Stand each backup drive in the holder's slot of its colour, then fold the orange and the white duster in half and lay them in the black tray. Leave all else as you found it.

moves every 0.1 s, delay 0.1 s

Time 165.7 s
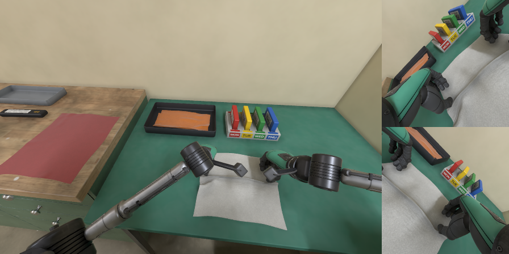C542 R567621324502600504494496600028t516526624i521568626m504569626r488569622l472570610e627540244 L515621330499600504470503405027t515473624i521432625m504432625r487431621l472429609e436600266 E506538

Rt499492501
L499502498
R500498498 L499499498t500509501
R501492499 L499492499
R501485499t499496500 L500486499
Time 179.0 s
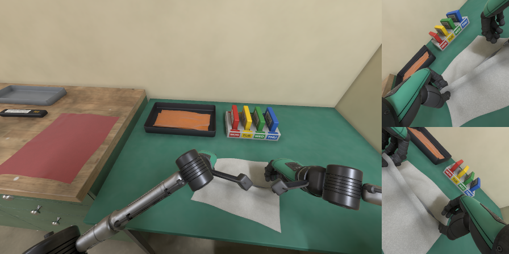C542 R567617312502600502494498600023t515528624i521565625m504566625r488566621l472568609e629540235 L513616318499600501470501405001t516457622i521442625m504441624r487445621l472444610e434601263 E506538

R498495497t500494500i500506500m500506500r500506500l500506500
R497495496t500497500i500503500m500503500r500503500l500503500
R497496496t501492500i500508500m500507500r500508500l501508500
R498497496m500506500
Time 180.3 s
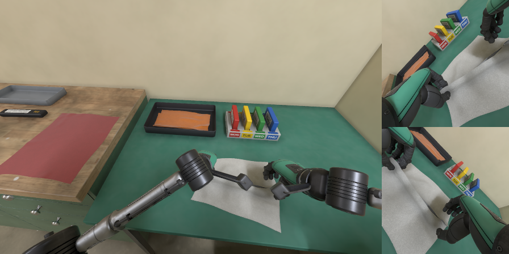C542 R565615309502600502494498600046t515516624i521577625m504578625r488578621l473580609e629539232 L513616318499600501470501405001t516457622i521442625m504442624r487445621l472444610e434601263 E506538

R503510498
R501510499
R500509500
R500505500
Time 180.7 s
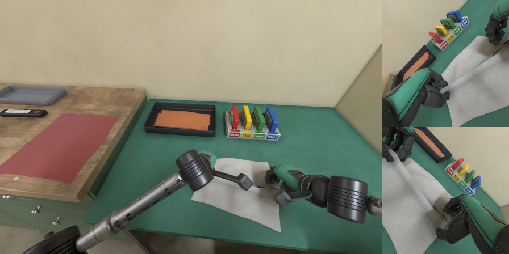C542 R567620308502600503494498600046t515516624i521577625m504578625r488578621l473580609e629540231 L513616318499600501470501405001t516457622i521442625m504442624r487445621l472444610e434601263 E506538

hold
R500501500
Rt500500501
Rt500502501i500498500m500498500r500497500l500498500
R500501501t500503500m500499500r500495500l500495500
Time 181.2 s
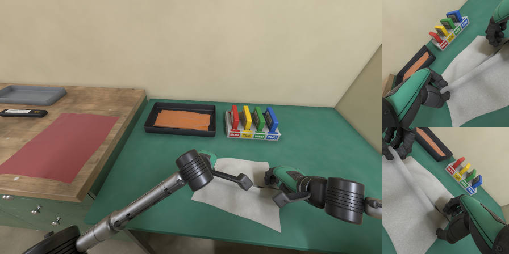C542 R567621309502600502494498600046t515517624i521577625m504578625r488578621l473580609e629541232 L513616318499600501470501405001t516457622i521442625m504442624r487445621l472444610e434601263 E506538

R501501502t500509499i500496500m500498500r500495500l500495500
R501502503t500505500i500496500m500496500
R501501504t500504500i500499500m500499500r500497500l500497500
R501501505t501510499i500497500m500498500r500497500l500497500
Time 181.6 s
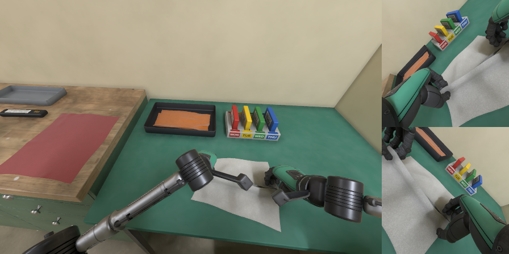C542 R567621309502600502494498600042t515517625i521573625m504574625r488573621l473575609e629541233 L513616318499600501470501405001t516457622i521442625m504442624r487445621l472444610e434601263 E506538

R501502505t500501500i500496500m500496500r500496500l500496500
R501502505r500497500e500497505
R501502505i500496500m500496500
R501502503501500500500t500505499i501500500m500501500r500497500l500497500
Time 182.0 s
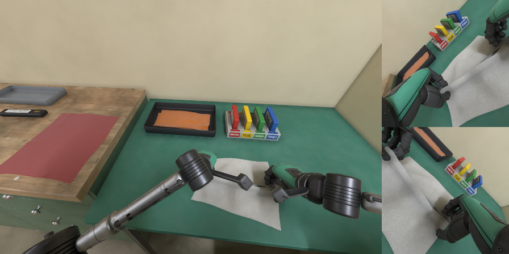C542 R567621311502600502494498600041t515514625i521569625m504570625r488568621l473571609e629540234 L513616318499600501470501405001t516457622i521442625m504442624r487445621l472444610e434601263 E506538

Rt500512499i500498500m500500499
Rt500505499i499500500m499500500r500499500l500499500
Rt500511499i499496499m500498500r500498500l500497500
Rt501517498i500494499m500496500r500498500
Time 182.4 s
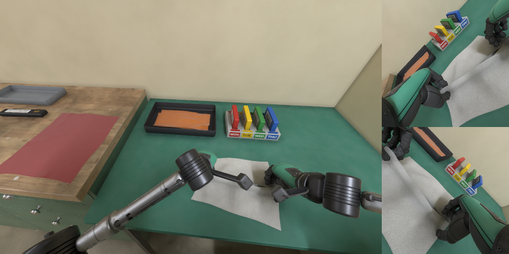C542 R567621311502600502494498600040t515514624i521568625m504570625r488566621l473568609e629540235 L513616318499600501470501405001t516457622i521442625m504442624r487445621l472444610e434601263 E506538

Rt501521497i500492498m500495499
Rt501521496i500493498m500496499r500498500l500498500
Rt501515497i500494499m500495499r500496500l500496500
R500500501i500495500m500495500r500495500l500496500
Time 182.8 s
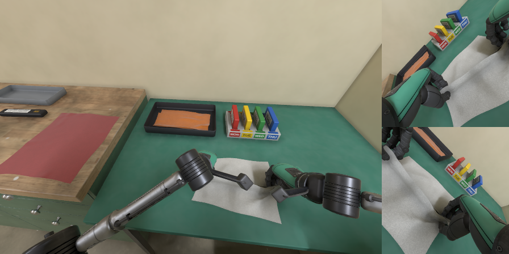C542 R567621311502600502494498600015t516533622i520559623m504565624r488564621l473565609e629540234 L513616318499600501470501405001t516457622i521442625m504442624r487445621l472444610e434601263 E506538

Rt500503500r500495500l500496500
Rt500498501m500497500r500496500l500496500
Rt499496502i500500501r500496500l500496500
Rt499495502m500498501r500496500l500496500
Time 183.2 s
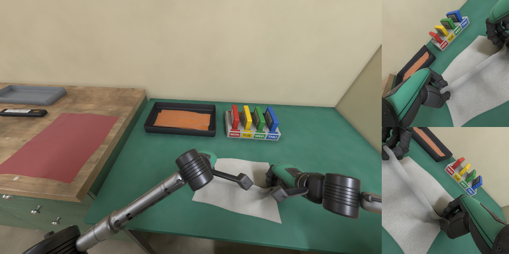C542 R567621311502600503494497600007t516536622i521555623m504561624r488558621l472560609e629540234 L513616318499600501470501405001t516457622i521442625m504442624r487445621l472444610e434601263 E506538

Rt499496502l500497500
Rr500497500l500497500
Rt500497501m500498500
Rr500498500l500498500
Ri500500501l500499500
Ri500503501m500501500r500504500l500504500
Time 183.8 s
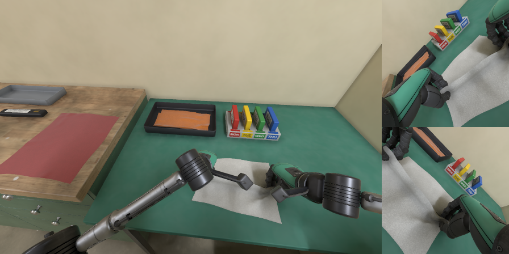C542 R567621311502600503494497600009t516534623i521556624m504559625r488553622l472555609e629540234 L513616318499600501470501405001t516457622i521442625m504442624r487445621l472444610e434601263 E506538

Rt499502501i500497501m500495500r500495500l500495500
R500500499i500496500r500495500
Rt499502501i500495500r500495500
Rt500504500i500494499m500494499r500497500
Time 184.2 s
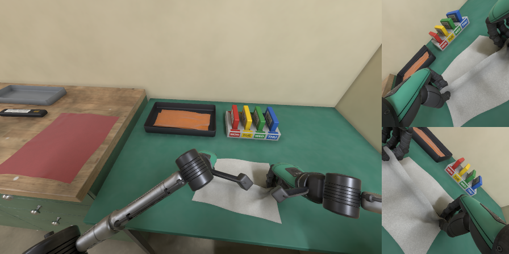C542 R567621311502600503494497600005t515535624i521554626m504556626r487549622l472551610e629540234 L513616318499600501470501405001t516457622i521442625m504442624r487445621l472444610e434601263 E506538

Rt500505500i500495499m500494499r500498500l501499500
Ri500494499m500494500
R501501500t500502500m500494500
Rt500504499i500497499m501498499
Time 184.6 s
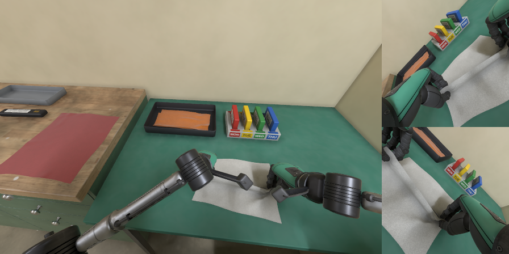C542 R567620311502600503494497600002t515535625i521552626m503552626r487547622l473549609e629540234 L513616318499600501470501405001t516457622i521442625m504442624r487445621l472444610e434601263 E506538

Rt500512497i500494498m501496498
Rt501519494i499491496m501495497
Rt502522492i499488495m500494497
hold
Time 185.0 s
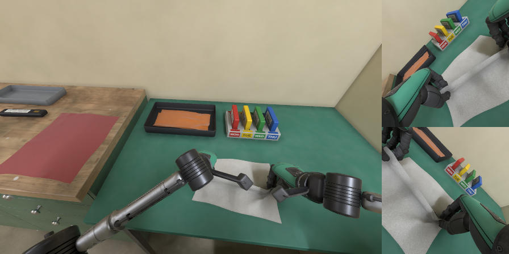C542 R567620311502600503494497600000t516537625i522552626m504552626r488547622l473549609e629540234 L513616318499600501470501405001t516457622i521442625m504442624r487445621l472444610e434601263 E506538

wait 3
R501500501
R501499501
R500497501
R500494501
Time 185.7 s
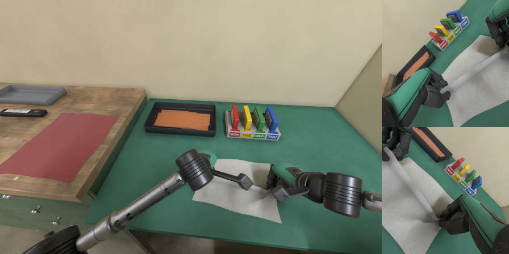C542 R567620311502600503494497600000t516537625i522552626m503551626r488547622l473549609e629539234 L513616318499600501470501405001t516457622i521442625m504442624r487445621l472444610e434601263 E506538

R500492502
R500491502
R500490502
R500492502
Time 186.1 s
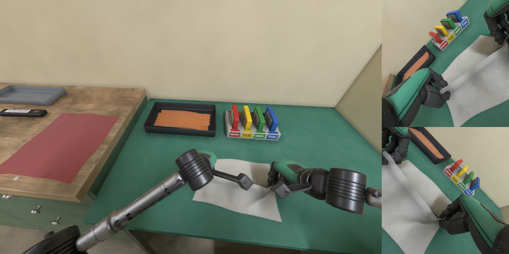C542 R567617311502600503494497600000t516537625i522552626m503551626r488547622l473549609e629539233 L513616318499600501470501405001t516457622i521442625m504442624r487445621l472444610e434601263 E506538

R500496501
hold
hold
R499491500 L499490500
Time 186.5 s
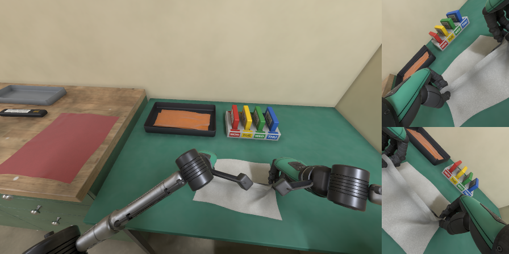C542 R568615312502600503494497600000t516537625i522552626m503551626r488547622l473549609e629539233 L513616318499600501470501405001t516457622i521442625m504442624r487445621l472444610e434601263 E506538

R499481501 L498480501501500500500
R498475502 L498474502502499499500
R497473504501499500500 L496473503
R494471506502499500500 L493470506502500500500
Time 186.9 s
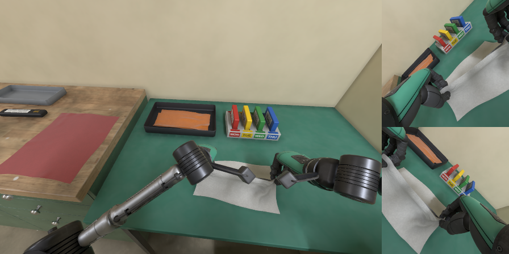C542 R567607312502600503494497600000t516537625i522552626m503551626r488547622l473549609e629538231 L512607318500600503471503404001t516457622i521442625m504442624r487445621l472444610e435600265 E506538

R491469509503500500500 L490469509504500500500e498492514
R487467513505500500500 L485467513505500499500
R483467517506500500500 L480467517506500498500
R479470521506500500500 L477470521506500498500
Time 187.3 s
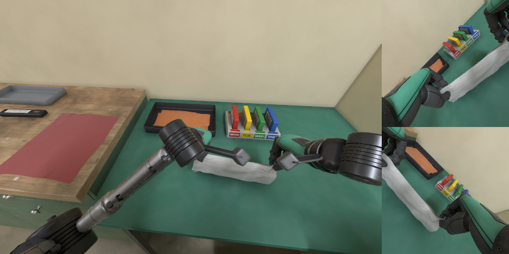C542 R562594317501600509493491599000t516537625i522552626m503551626r488547622l473549609e629535233 L507594323501600509471509405001t516457622i521442625m504442624r487445621l472444610e435598271 E506538

R475473524506500501500 L474473524506500498500
R471480528507499501500e487489539 L469480529506500498500
R467486532507499500500e484488544 L466485532507500498500
R465490534507499500500e478491546 L464490534507499498500
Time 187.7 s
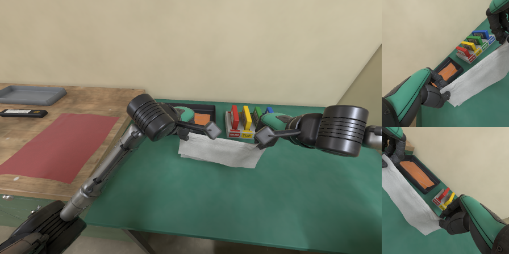C542 R551583329500598519493481598000t516537625i522552626m503551626r488547622l473549609e625532247 L495583335504598518471518406000t516457622i521442625m504442624r487445621l472444610e429594273 E506538

R465493535507500500500e474496545 L463494535506499498500
R465493536507500501500e474497540 L464494535507500498500
R466496536507499501500e472501537 L465496535507500498500
R470495539507499501500e472500532 L469494538506499498500
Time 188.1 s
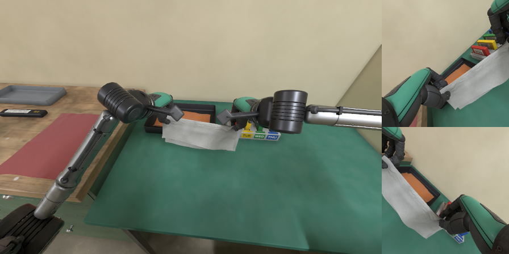C542 R535580344500596528492473596000t516537625i522552626m503551626r488547622l473549609e615529266 L480580350507596528472528408000t516457622i521442625m504441624r487445621l472444610e419592271 E506538

R475498541506500500500e473501528 L474497540505499499500
R482498543506500500500 L481497542506500499500
R487501543505500500500 L486500542505500499500
R492502543505500501500 L492501542504500499500
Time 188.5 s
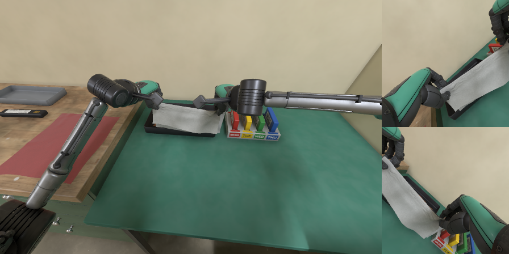C542 R525579363499594535492465593000t516537625i522552626m503551626r488547622l473549609e603529279 L470579368508593535473536410000t516457622i521442625m504441624r487445621l472444610e415589273 E506538

R495502544505500501500e479505515 L495501543504500499500
R497502545504500500500e478503514 L497502544504500499500
R497502545504500500500e476506514 L497502544504500499500i500509497
R497502545504500500500e474507513 L497501544504500499500
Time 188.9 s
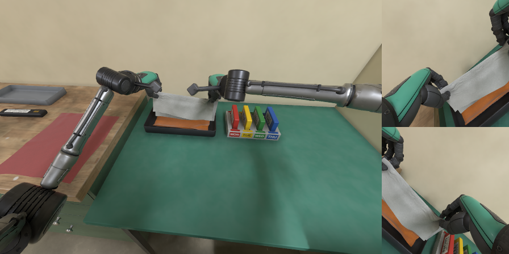C542 R522579381499592540492460591000t516537625i522552626m503551626r488547622l473549609e593531286 L467579387510592539474540412000t516457622i521442625m504441625r487445621l472444610e419585280 E506538

R497503544504499500500e472509513 L497502543504500499500
R497501544505499500500e469508512 L497502543504500499500
R497502543505500500500e465510512 L498502542504500499500
R497501539e464509509 L498500537504500499500
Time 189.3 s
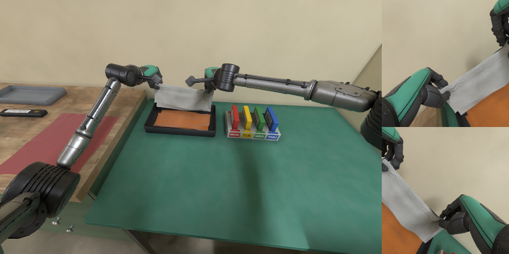C542 R520580401498589545491455589000t516537625i522552626m503551626r488547622l473549609e580534292 L465580406511589543474545414000t516457622i521442625m504441625r487445621l472444610e425579289 E506538

R498503530503500500500e469509507 L499502529503500500500
R500500517 L501500516
hold
L502498499
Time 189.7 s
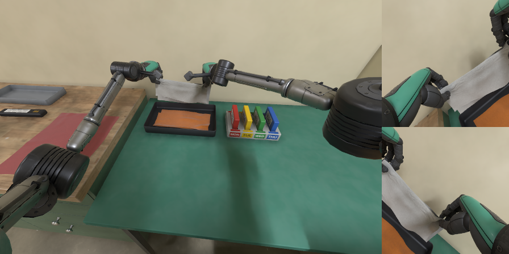C542 R519580411498588547492453588000t516537625i522552626m503551626r488547622l473549609e568537295 L464580416512588546475548416000t516457622i521442625m504441625r487445621l472444610e431572295 E506538

hold
hold
hold
hold
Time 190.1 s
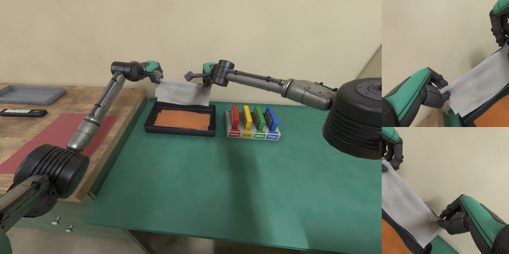C542 R519580411498588548492452587000t516537625i522552626m503551626r488547622l473549609e568537295 L464580416512588546475548416000t516457622i521442625m504441625r487445621l472444610e431572295 E506538

hold
hold
hold
hold
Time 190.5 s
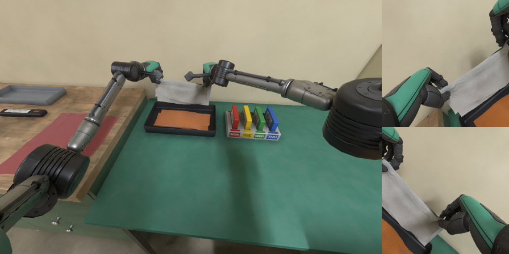C542 R519580411498588548492452587000t516537625i522552626m503551626r488547622l473549609e568537295 L464580416512588546475548416000t516457622i521442625m504441625r487445621l472444610e431572295 E506538

hold
hold
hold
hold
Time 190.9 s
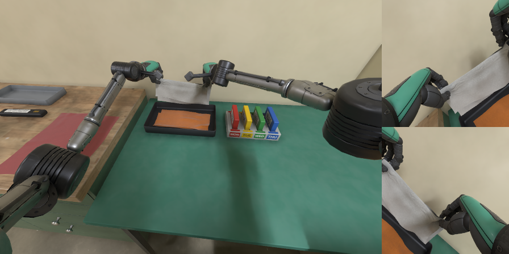C542 R519580411498588548492452587000t516537625i522552626m503551626r488547622l473549609e568537295 L464580416512588546475548416000t516457622i521442625m504441625r487445621l472444610e431572295 E506538

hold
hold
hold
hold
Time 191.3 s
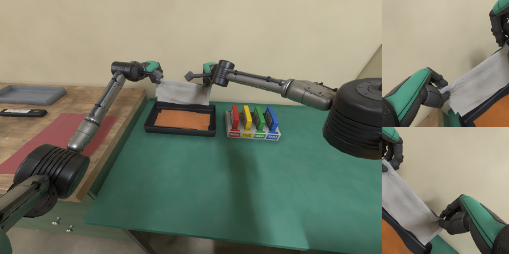C542 R519580411498588548492452587000t516537625i522552626m503551626r488547622l473549609e568537295 L464580416512588546475548416000t516457622i521442625m504441625r487445621l472444610e431572295 E506538

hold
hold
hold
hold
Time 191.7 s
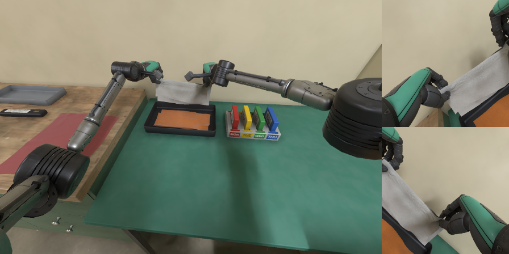C542 R519580411498588548492452587000t516537625i522552626m503551626r488547622l473549609e568537295 L464580416512588546475548416000t516457622i521442625m504441625r487445621l472444610e431572295 E506538

R500509502 L500508502
R500518504 L501518504
R500524505 L501525506
R501524505 L500525505
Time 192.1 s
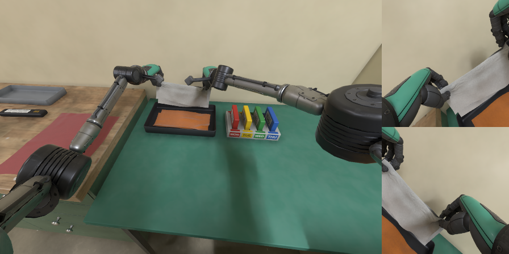C542 R520585412498588548492452588000t516537625i522552626m503551626r488547622l473549609e566539295 L464585418512588546474548416000t516457622i521442625m504441625r487445621l472444610e432572295 E506538

R500524500 L500524500
R499522494 L500522494
R499519488 L499520488
R499517485e513505497 L498516485
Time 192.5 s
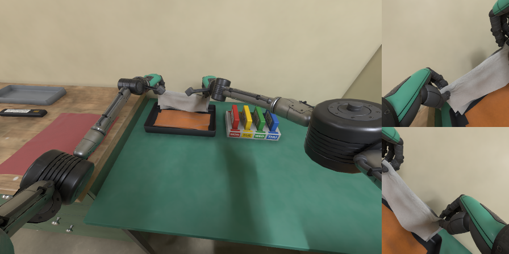C542 R520596411498588548492452588000t516537625i522552626m503551626r488547622l473549609e563545295 L464596417512588546475548416000t516457622i521442625m504441625r487445621l472444610e433575294 E506538

R499516483e514504497 L498515483
R498516483e513506497 L498516483
R499517483e514508496 L498517483
R499515483e513507496 L499515483
